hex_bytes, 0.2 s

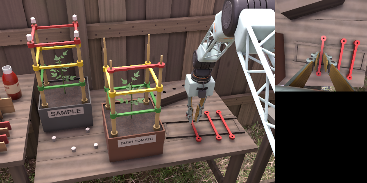R 298 935 1083, 0 100 0, 99 0 11, 21. Base. Camera 1000, 1 58 81, 100 -1 0

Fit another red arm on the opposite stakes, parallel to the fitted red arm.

802803874800800800E1C800800800
